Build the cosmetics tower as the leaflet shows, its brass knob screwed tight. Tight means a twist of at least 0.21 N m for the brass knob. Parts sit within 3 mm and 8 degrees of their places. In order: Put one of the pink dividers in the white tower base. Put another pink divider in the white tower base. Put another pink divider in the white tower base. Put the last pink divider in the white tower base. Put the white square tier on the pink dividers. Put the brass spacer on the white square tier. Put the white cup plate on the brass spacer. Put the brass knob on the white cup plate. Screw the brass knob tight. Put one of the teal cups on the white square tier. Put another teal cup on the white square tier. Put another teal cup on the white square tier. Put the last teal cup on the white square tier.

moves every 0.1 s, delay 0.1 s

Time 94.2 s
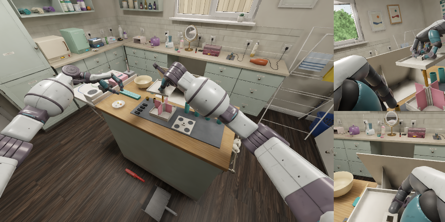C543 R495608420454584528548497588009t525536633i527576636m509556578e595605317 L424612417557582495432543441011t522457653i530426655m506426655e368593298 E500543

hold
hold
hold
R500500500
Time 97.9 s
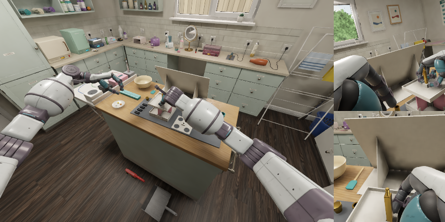C543 R495635420452583530551499586009t526536633i527576635m509556578e594618308 L424612417556582495432543441016t521461654i530421656m506429652e368593298 E500543

Lt501539497i493464495m502507454
Lt500527495i495479495m501500473
hold
Lm500499495
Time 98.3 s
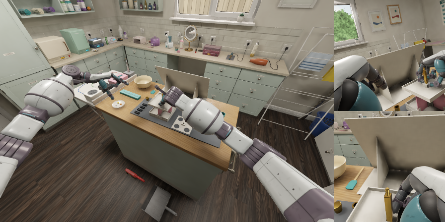C543 R495635420452583530551499586009t526536633i527576635m509556578e594618308 L424612417556582495432543441079t522509653i522372654m508447597e368593298 E500543

hold
Lm500499498
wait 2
Rt501504499i501496498 L503500502499498500500t500493502i499503501
Rt500501500i500499500 L507500504498495499500t500489501i499506501
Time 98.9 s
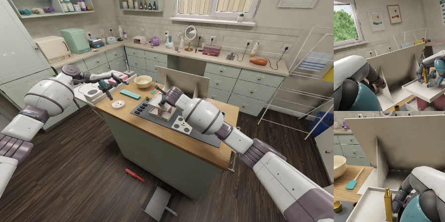C543 R495635420452583530551499586009t526536633i527576635m509556578e594618308 L424612418556582495432543440084t521513652i522372653m508446593e368593298 E500543

Rt500499500i500501500 L514505508496490498500t500487501i500509501
R500500500 L519510511494485497500t500489500i500509500
Rt500499500i500501500 L523515513493482497500t500490500i500506499
R500498500t500498500i500501500 L523516513494481497500t500490500
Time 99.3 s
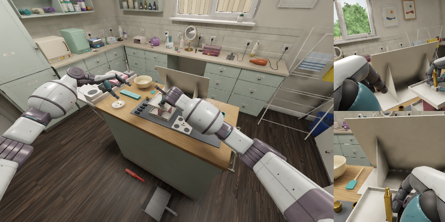C543 R495635419452583530551499586011t526535633i527577636m509556578e594618308 L430614421559581498443540428062t521498653i521386656m508446593e368595297 E500543

R500490500t500495501i499504500 L524515513494481497500t500489500i500505499
R503482496501499500500t499492500i498510499m500499506 L524515513494481497500t500489500i500507500
R512479482503496497500t499495500m500498509e522492495 L525514513494481497500t500490500i500509500
R523482467506493495500t499499500i500505500m500499510e539493485 L525516513494481497500t500491500i500510500
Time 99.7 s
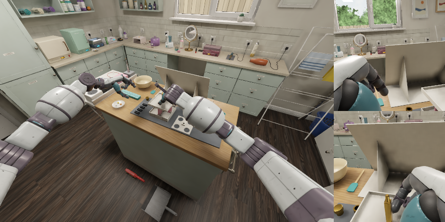C543 R495630418452582530551498586020t526528633i525584635m509555582e595617308 L439620427561579505465533412045t521485653i521393655m508446593e368598294 E500543

R530483457508492493500t499502500i500501500m500500507e549494476 L526515513494481498500t500491500i500510500
R533484454508491493500m500501505e551493472 L526515513493481498500t500492500i500510500
R532483453508490493500e552489470 L526514513493481497500t500498500i501510500
R532484453508490493500m500500502e552486468 L526516513494481497500t500498500i501506500
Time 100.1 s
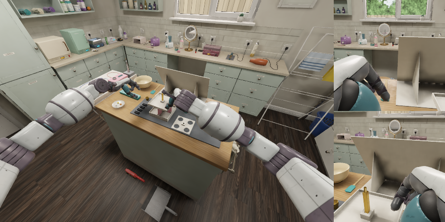C543 R507623402457583535540483590021t524529633i525587635m509554591e611615300 L449626433562578513490524404028t521475653i521406655m508446593e368598295 E500543

R531485453508491493500e551484466 L526516513494481498500t500497500i501505500
R532484454508491493500 L526514513494481498500t500497499i500504499
R533484453508490493500 L526514514493481498500t500500499i500502500
R533484453507490493500 L526515514493480498500t500499500
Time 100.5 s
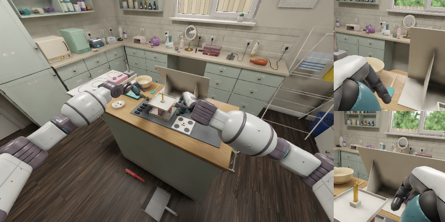C543 R520617383461583540527469591020t524530633i525587635m509554593e632609286 L459632438560577521516515402022t521472653i522412655m508446593e375601299 E500543

R531485455507491493500e546468458 L526515514493480498500
R528486459507492493500e542466460 L526516513493481498500
R522489468505493495500 L525514514494482498500
R515493478503495497500 L522515512494483499500e537513514
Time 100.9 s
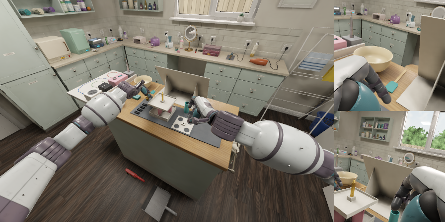C543 R532611366465582544512457590020t524530633i525587635m509554593e650598270 L469638444557577528541504409022t521472653i522412655m508446593e389610305 E500543

R508497490 L516517509496487499500e527510510
L509516506498492500500
R499501500 L503513502
hold
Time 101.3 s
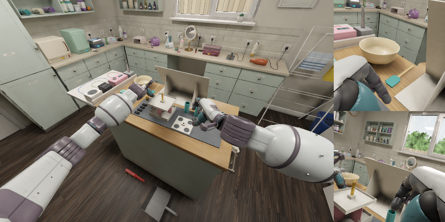C543 R534610362465582544509456589020t524530633i525587635m509554593e655592263 L474645447553578533554498416022t521471653i522412655m508446593e400614308 E500543

hold
hold
hold
hold
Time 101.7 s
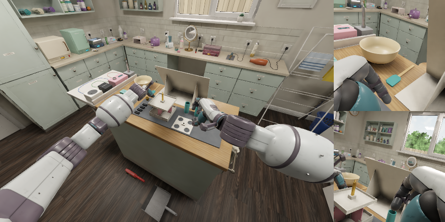C543 R534610362465582544509456589020t524530633i525587635m509554593e655592264 L474645447553578533554499416022t521471653i522412655m508446593e401615308 E500543

L498506501
L497512501
L498518500
L499518500
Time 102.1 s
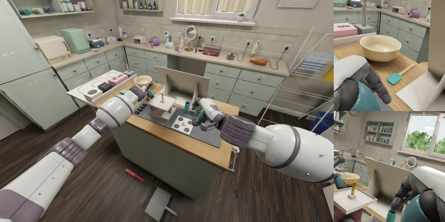C543 R534610362464582544509456589020t524530633i525587635m509554593e655592264 L474648447553578533554499416022t521471653i522412655m508446593e401615308 E500543

L500516500
L500513500
L501508500
hold
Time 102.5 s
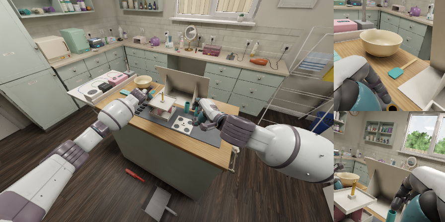C543 R534610362464582544509456589020t524530633i525587635m509554593e655592264 L473654447553578533554499416022t521471653i522412655m508446593e402618306 E500543

hold
hold
Lt500497500i500505500
Lt500493500i501508500
Lt500490500i501511500
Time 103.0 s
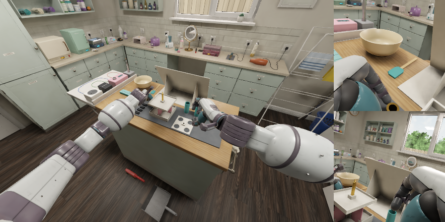C543 R534610362464582544509456589020t524530633i525587635m509554593e655592264 L473654447553578533554499416019t521470653i523414655m508446593e403618306 E500543

Lt500489500i501506500
Lt500495500i501506500
Lt500500499i500503499
Lt500497498i501508497m500500498
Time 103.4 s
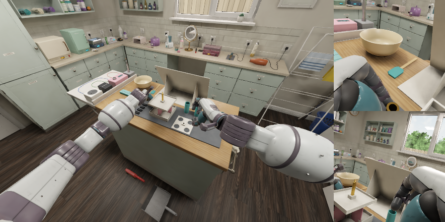C543 R534610362464582544509456589020t524530633i525587635m509554593e655592264 L474654447553578533554499416007t521462654i524422656m508446593e403618306 E500543

Lt501491497i502511496m500501496
L500496500t501488497i501511497
L500488500m500500496
L500477500m500500496e494490505
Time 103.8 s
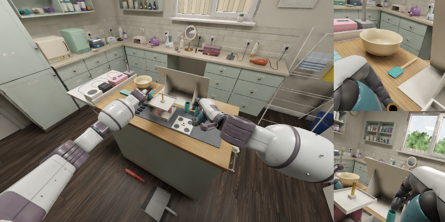C543 R534610361464582544509456589020t524530633i525587635m509554593e655592264 L473654447553578533554499416006t521462653i524424654m508447589e403618306 E500543

L500468500t502489497i502510497m500500496
L500459498m500500496
L502452495
L506450489i501510497m500500496e491486506
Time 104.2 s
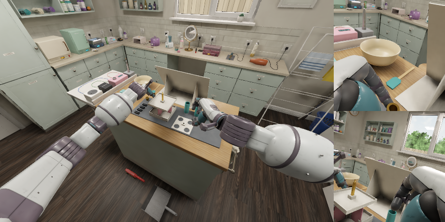C543 R534610362464582544509456589020t524530633i525587635m509554593e655592264 L474640447553578534554499416006t521462653i524424655m509446584e400614308 E500543

L512451482e491487505
L516455475m500499497e492490503
L519459470e494494501
L520461468e495496501
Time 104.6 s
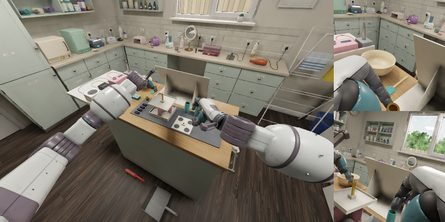C543 R534610362464582544509456589020t524530633i525587635m509554593e655592264 L478621439553578534555499416006t521462653i524424655m509445580e397610310 E500543

L521463466m500499499e497496501
L522464466500501500500e499496502
L522463466e501494504
L520473469e502496504
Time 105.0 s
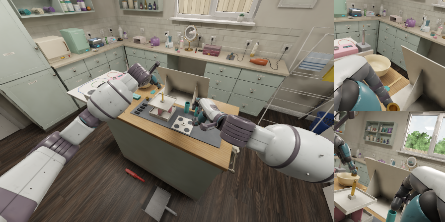C543 R534610362464582544509456589020t524530633i525587635m509554593e655592264 L486606425553578534554500416007t521462653i524424655m509444579e395608310 E500543

L516489476e502501500
L510505485e501506497
L505513494500500499500e500507495
L501514499
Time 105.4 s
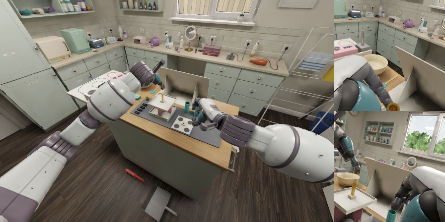C543 R534610362464582544509456589020t524530633i525587635m509554593e655592264 L492602417553578534554500416007t521462653i524424655m509444579e396608310 E500543

hold
hold
hold
hold
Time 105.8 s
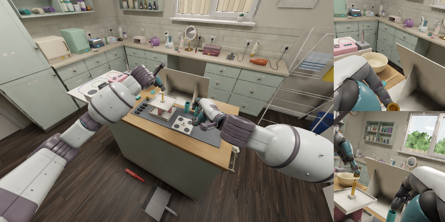C543 R534610362465582544509456589020t524530633i525587635m509554593e655592264 L492605417553577534554500416007t521462653i524424655m509444579e396610309 E500543

L499502500
L499504499500500499500
L498505499
L498505499500500498500
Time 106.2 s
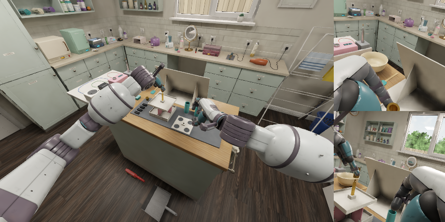C543 R534610362464582544509456589020t524530633i525587635m509554593e655592264 L492606417554577534554499416007t521462653i524424655m509444579e396610308 E500543

L498504500
L500506500
L500506500
L500506500
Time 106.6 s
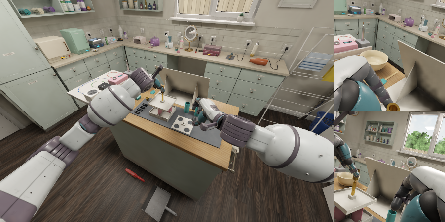C543 R534610362464582544509456589020t524530633i525587635m509554593e655592264 L491608417555576534554499416007t521462653i524424655m509444579e395612307 E500543

L500506500
L500506500
L500507500
L500506500
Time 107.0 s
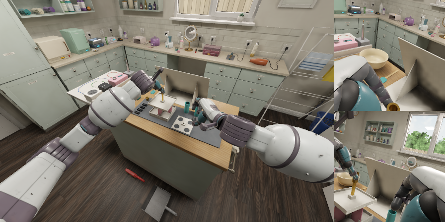C543 R534610362464582544509456589020t524530633i525587635m509554593e655592264 L491611417555576534554499416007t521462653i524424655m509444579e395613306 E500543

L500506500
L500505500
hold
hold
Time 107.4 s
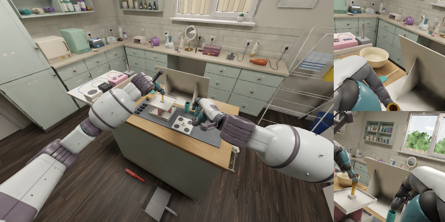C543 R534610362464582544509456589020t524530633i525587635m509554593e655592264 L491613417555576534554499416007t521462653i524424655m509444579e395614305 E500543

hold
L500507499
L500514499
L500522499e498507494
L501523500e498507493
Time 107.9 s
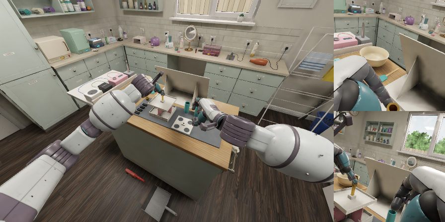C543 R534610362464582544509456589020t524530633i525587635m509554593e655592264 L491616417555576534554499416007t521461653i524424655m509444579e395615304 E500543

L500521500
L500515499
L500510499
L500508499
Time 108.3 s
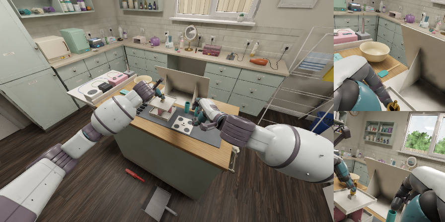C543 R534610362464582544509456589020t524530633i525587635m509554593e655592264 L491623417555576534554499416007t522461653i524424655m509444579e395618302 E500543

hold
hold
hold
R500504504499501501500 Lt501493499i501508498
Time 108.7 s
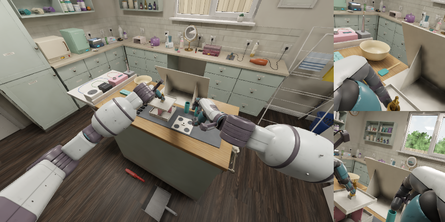C543 R534610362464582544509456589020t524530633i525587635m509554593e655592264 L491625417555576534554499416007t522461652i524424655m509444579e395619301 E500543

R499510510497503503500 Lt500498499i500503499
R497523519493507505500 Lt500501500i500499500
R495535526490510507500 L500500500
R495544531488512509500e476529517 Lt500501500
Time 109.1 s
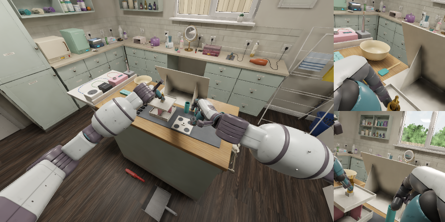C543 R534616367463583541517462591020t524530633i525587635m509554593e653596266 L491625417555576534554499416008t522462652i523422655m509444579e395619301 E500543

R495547533488512509500e475528516 L500497501t500502500i500500499
R496547533489512509500e473527516 L500489500t500504500i500497500
R496547532489512509500e472528514 L499481500501501500500t500507500i499492500m500501503
R496544530489512508500e473525513 L490480500502506501500t500508500i499491500m500503505
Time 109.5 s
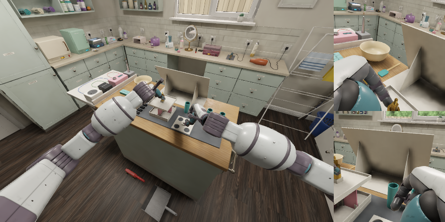C543 R532635379458584533535481592020t524530633i525587635m509554593e643607272 L491622416555576535554499416012t522465653i523420655m509444579e395618301 E500543

R496541527490511507500e474522512 L480484501504511502500i499494500m500502509
R496532518494508505500e481516507 L469488502506515503500t500503501m500501509
R498525508497504502500 L465494501507518503500m500499507
R500512502 L463496500507520503500m500498504
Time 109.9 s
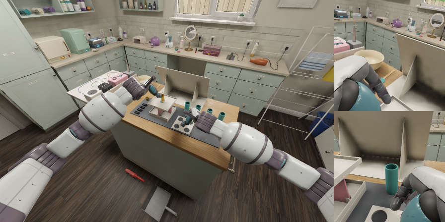C543 R530650389454584529548496588020t524530633i525587635m509554593e633616277 L483617417557576530541506409022t522472653i522412655m509447589e386613300 E500543

L464496500508520502500m500499502
R500500500 L464496501508520502500m500500502e460471482
R500501500 L464497502507519502500m500500501
L463496502507519503500
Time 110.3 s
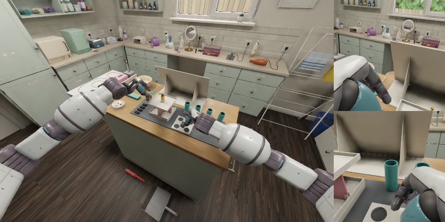C543 R530652389454584529548496588020t524530633i525587635m509554593e632617277 L470615417561576522514517402022t522472654i522412655m509446592e370604293 E500543

L463497502507519503500
L463497502507519502500
L465497502507518502500
L465497503507518502500
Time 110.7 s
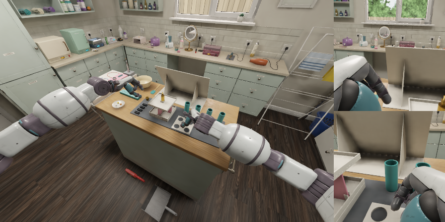C543 R530652389454584529548496588020t524530633i525587635m509554593e632617277 L456614417562577513487527404023t522472654i522412655m509446592e359592289 E500543

L465497503507519503500
L466497502507520503500
L467497502507520503500
L466496502507519503500
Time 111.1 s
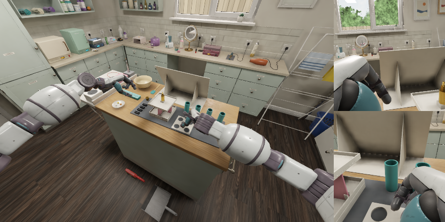C543 R530652389454584529548496588020t524530633i525587635m509554593e632617277 L443613417561579505462535414023t522472654i522412655m509446592e358591288 E500543

L466496501507519503500
L468497501507519503500
L470497501506518503500
L477498501504514503500
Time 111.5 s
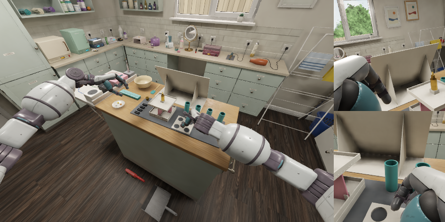C543 R530652389454584529548496588020t524530633i525587635m509554593e632617277 L429611417559581498441542431023t522472654i522412655m509446592e363593293 E500543

L484498501503510502500
L492499500
L496500500500502501500
hold
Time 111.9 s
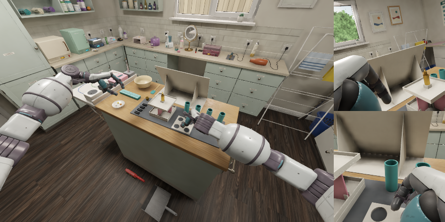C543 R530652389454584529548496588020t524530633i525587635m509554593e632617276 L423611417557582495432544441023t522472654i522412655m509446592e366591297 E500543

L500500500
hold
R500503500
R500510500
R500516499
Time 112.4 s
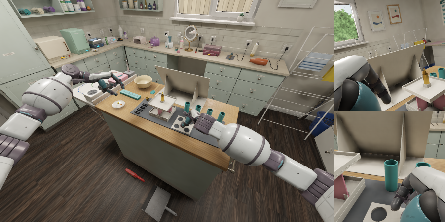C543 R530653389454584529548496588020t524530633i525587635m509554593e632617276 L423611417556582495432543441023t522472654i522412655m509446592e366591298 E500543

R500517499
R500514499
R500510500
R500506500500501500500
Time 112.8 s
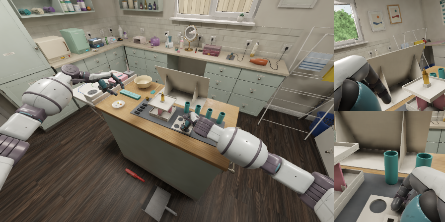C543 R530659389454584529548496588020t524530633i525587635m509554593e631619275 L423611417556582495432543441023t522472654i522412655m509446592e366591298 E500543

hold
hold
hold
hold
Rt499501500i500499500
